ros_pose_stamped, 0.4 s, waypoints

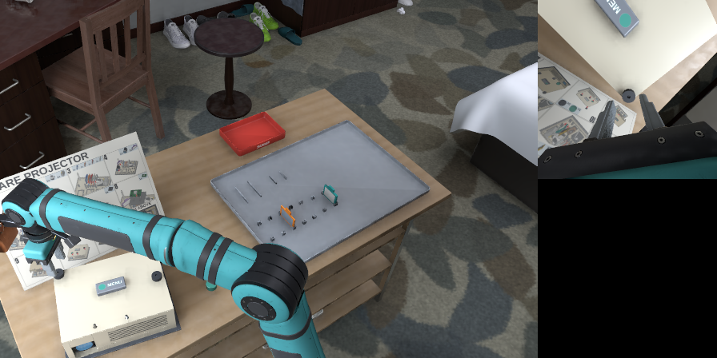R 772 155 152, -1 -1 -100, -45 89 0, 40. Camera -11 498 1216, 35 -60 -72, -83 -55 6
pose: {position: {x: 0.7720, y: 0.1549, z: 0.1519}, orientation: {x: 0.232, y: -0.973, z: 0.002, w: 0.004}}
gripper: {position: 0.0401}

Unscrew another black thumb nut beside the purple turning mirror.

pose: {position: {x: 0.7747, y: 0.1578, z: 0.1145}, orientation: {x: 0.239, y: -0.971, z: 0.001, w: 0.001}}
